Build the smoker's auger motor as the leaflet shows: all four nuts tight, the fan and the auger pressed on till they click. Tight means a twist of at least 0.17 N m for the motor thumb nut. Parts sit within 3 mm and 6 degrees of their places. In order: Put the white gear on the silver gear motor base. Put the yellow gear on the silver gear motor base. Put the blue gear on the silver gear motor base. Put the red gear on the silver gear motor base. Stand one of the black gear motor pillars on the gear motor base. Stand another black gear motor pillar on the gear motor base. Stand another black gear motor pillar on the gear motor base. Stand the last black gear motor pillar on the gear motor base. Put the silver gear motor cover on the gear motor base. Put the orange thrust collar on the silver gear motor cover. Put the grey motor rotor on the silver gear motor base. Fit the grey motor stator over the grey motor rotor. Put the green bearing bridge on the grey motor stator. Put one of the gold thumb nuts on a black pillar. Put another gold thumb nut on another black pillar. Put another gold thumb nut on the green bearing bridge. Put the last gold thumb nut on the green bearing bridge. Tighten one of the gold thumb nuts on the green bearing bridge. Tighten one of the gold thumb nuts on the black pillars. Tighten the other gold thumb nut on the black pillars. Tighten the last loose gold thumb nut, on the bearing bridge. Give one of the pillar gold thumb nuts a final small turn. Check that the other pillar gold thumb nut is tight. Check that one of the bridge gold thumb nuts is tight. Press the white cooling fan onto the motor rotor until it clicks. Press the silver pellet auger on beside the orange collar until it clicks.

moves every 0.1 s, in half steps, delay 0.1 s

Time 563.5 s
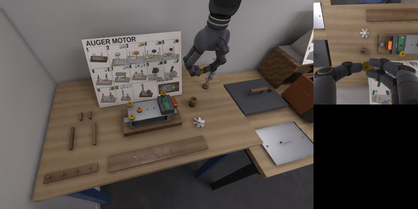C553 R542596360501600501401501483010t500481658i515516660m485512660e633480307

R409544412498494501500e441528516
R408550419498494501500e435532516
R423552436499494503500e439534515
R442540460t500505498m500495498
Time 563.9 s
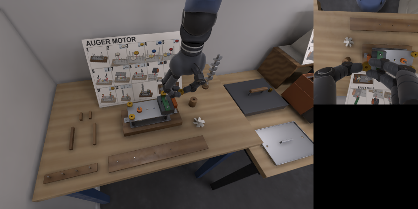C553 R523606341501600500402501478010t500481658i515516660m485512660e620485310

R469526479
Ri500496498m500496498
Rt500504498m500496498
hold
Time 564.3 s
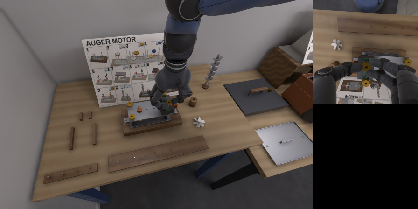C553 R514612336500600500403501476010t500481658i515516660m485512660e614488311

R498498496500498500500
hold
hold
R497498499
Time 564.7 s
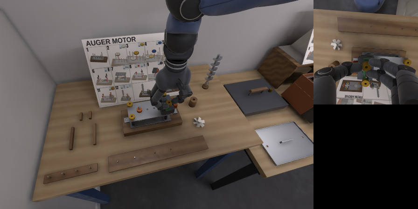C553 R514612336500600500403500476011t500481658i515516660m485512660e614488311

R495500498
R495504498
R497508497
R499508498
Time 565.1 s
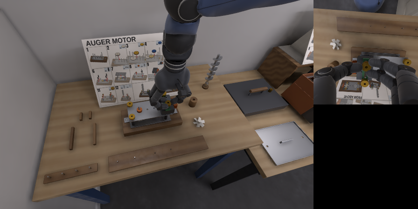C553 R514613336500600500403500476011t500481658i515516660m485512660e613489312

R499508498
R499508498
R498508496
R498508496
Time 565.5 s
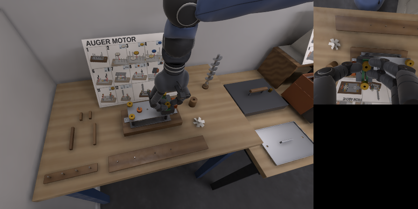C553 R514616336500600500403500476011t500481658i515516660m485512660e612491312

R498508496
R498508496
Rt500505498
R499498498t500506498i500496499m500496499
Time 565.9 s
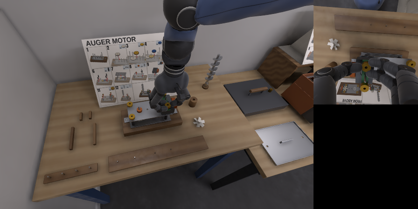C553 R514617336500600500403500476010t500480658i515515659m485511659e612492312

hold
hold
Rt500506497
hold
hold
R499496498
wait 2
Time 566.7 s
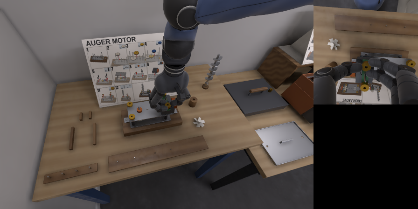C553 R514617336500600500403500476010t500481658i515516659m485511660e613491312

R498498496
R498496496
R499496498
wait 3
R499498498t500503499i500498499m500498499
R498500496t500499500i500499500m500499500
Rt500498500i500501500m500502500
Rt500497500i500503500m500503500
Rt500497500i500505500m500505500
Rt500493500i500509500m500513500
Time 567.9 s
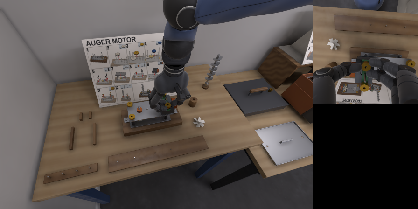C553 R513617336500600500403500476014t500478658i515517660m485513660e612491312

Rt500486500i500516500m500519500
Rt500485507i500522512m500525510
Rt500479517i500520517m500526518
Rt500475516i500525515m500522514
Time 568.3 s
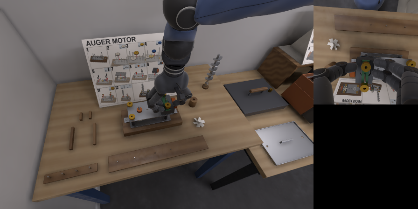C553 R513617336500600500403500476043t500466660i515532662m485531663e612492312

Rt500478510i500516507m500520508
Rt500483504i500514503
Rm500508501
hold
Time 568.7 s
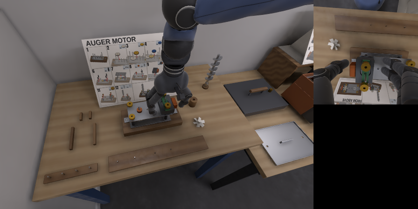C553 R513617336501600500403501476095t500439677i515556678m485557678e612492312

Rt500501500
Rt500501500
R498492496
R499486498
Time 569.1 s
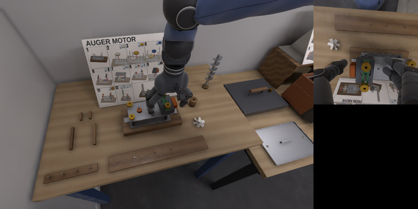C553 R514617336500600500403500476100t500438676i515560678m485560678e612492312

R499480498
R499478498
R498476496
R498476496
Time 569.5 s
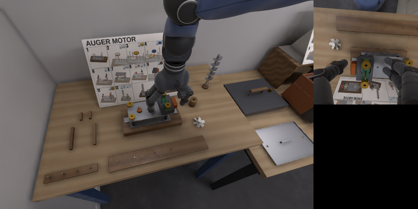C553 R514614336500600500403500476099t500438676i515560678m485560678e613490312

R498476496
R499476498
R499476498
R499476498
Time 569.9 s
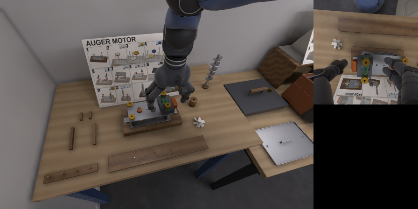C553 R513609336500600500403500476099t500438676i515560678m485560678e614488311

R497476499500506500500
R496478500500514500500
R493482503499524498500e488494499
R491486509499534498500e478480495
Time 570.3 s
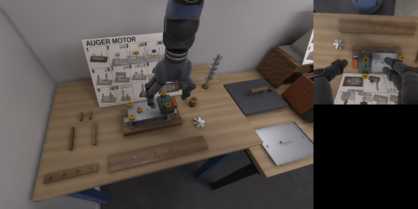C553 R513605337500600500402500480099t500438676i515560678m485560678e614486311

R488490512500542500500e475478494
R486494513500544500500
R486496513500546500500
R488500512500546500500
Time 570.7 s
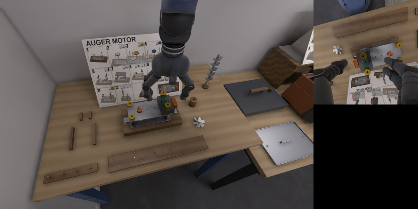C553 R511603340500600499400501510099t500438676i515560678m485560678e610482310

R489504514500542500500
R489508509500538500500e485518505
R492510506502530499500
R496514500502516499500
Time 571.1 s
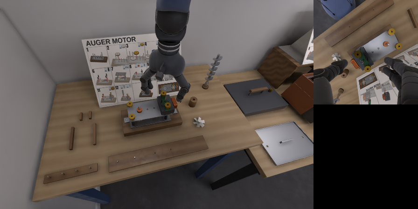C553 R509604343500600499409501541099t500438676i515560678m485560678e608486311

R497516499
R499518498
R499518498
R498516496
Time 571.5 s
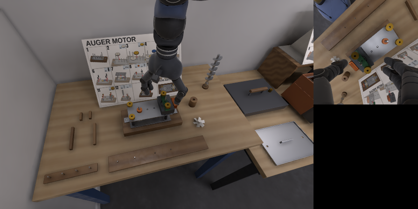C553 R508608344501600499412501547099t500438676i515560678m485560678e606489312

R487512499
R468508508
R458502499
R461498478
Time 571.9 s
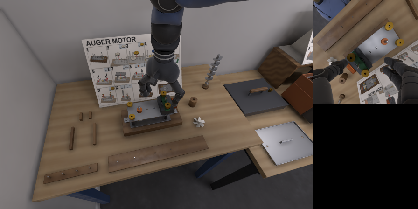C553 R505612345501600499412501547099t500438676i515560678m485560678e603491312

R462496465
R458496466t500512502e469504499
R475486478t500518502e486496498
R511470491t500521502e523486498
